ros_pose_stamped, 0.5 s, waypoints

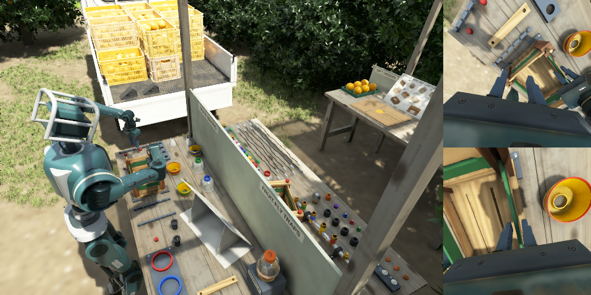R 445 167 78, 4 19 -98, 98 -21 -1, 20. L 387 328 215, 0 0 -100, 37 -93 0, 40. Base. Camera -19 -1171 1297, 47 64 -61, 81 -59 0
right_pose: {position: {x: 0.4449, y: 0.1666, z: 0.0777}, orientation: {x: -0.775, y: -0.624, z: -0.074, w: 0.064}}
right_gripper: {position: 0.0199}
left_pose: {position: {x: 0.3866, y: 0.3278, z: 0.2147}, orientation: {x: -0.982, y: -0.189, z: -0.003, w: 0.001}}
left_gripper: {position: 0.0397}
base: {forward: 0.0000, left: 0.0000, turn_left: 0.000}

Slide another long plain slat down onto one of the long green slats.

right_pose: {position: {x: 0.4446, y: 0.1666, z: 0.0967}, orientation: {x: -0.779, y: -0.618, z: -0.076, w: 0.067}}
right_gripper: {position: 0.0210}
left_pose: {position: {x: 0.3766, y: 0.3182, z: 0.2227}, orientation: {x: -0.974, y: -0.227, z: -0.003, w: 0.001}}
left_gripper: {position: 0.0257}
base: {forward: 0.0002, left: -0.0003, turn_left: 0.000}
